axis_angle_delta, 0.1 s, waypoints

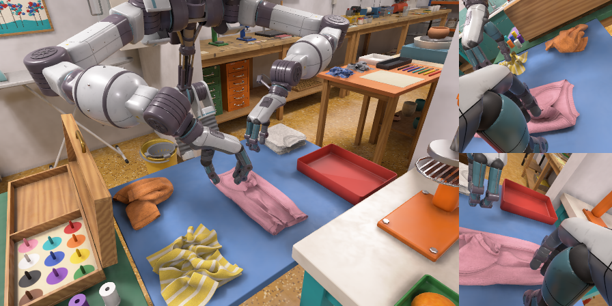R 758 -295 131, -1 5 -100, 43 90 4, 36, tips 21 30 153, 30 86 154, 6 86 154. L 631 -82 108, -1 -7 -100, -35 94 -6, 36, tips 21 -30 153, 30 -86 155, 6 -87 155. Base. Camera 1302 -621 585, -73 46 -51, 55 83 -5

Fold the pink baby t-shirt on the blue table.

right position: -2.7 -1.5 0.4; rotation: 0.20 0.06 -0.98 6.4; gripper: 3.6; thumb: 0.0 0.0 0.0; index: 0.0 0.1 0.0; middle: 0.0 0.0 0.0
left position: -1.8 0.9 0.7; rotation: -0.23 0.05 0.97 7.1; gripper: 3.7; thumb: 0.0 0.1 0.0; index: 0.0 -0.1 0.0; middle: 0.0 -0.1 0.0
base: 0.0 0.0 0.0
